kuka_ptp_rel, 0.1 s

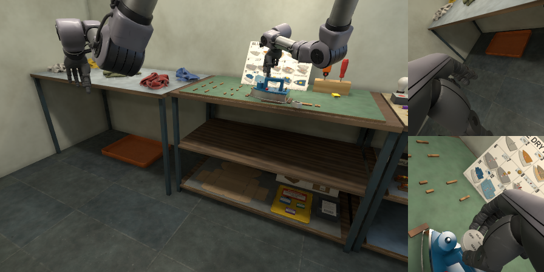R joints 15 18 86 0 -69 33, 553 -443 925, 1 2 -100, 85 -53 0, 31, tips 14 23 124, 22 69 125, 5 70 125, -12 43 55, -28 40 51. L joints 21 21 80 22 -65 -4, 593 425 931, 0 0 -100, -100 0 0, 96, tips 15 12 123, 26 -105 124, 5 -106 125, -16 -106 122, -40 -102 103. Torso joints 556. Base. Camera -384 433 1141, 80 -42 -43, -47 -88 1

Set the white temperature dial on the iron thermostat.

R: PTP_REL {A1 0.29, A2 -0.25, A3 -0.43, A4 -0.22, A5 0.17, A6 -0.07}
R: GRIP(15.9)
R: SET_thumb({thumb_x 1.1, thumb_y 2.7, thumb_z -1.0})
R: SET_index({index_x 0.0, index_y -0.9, index_z -1.0})
R: SET_middle({middle_x 0.0, middle_y -1.0, middle_z -1.0})
L: PTP_REL {A1 0.07, A2 0.01, A3 -0.07, A4 0.01, A5 0.01, A6 -0.03}
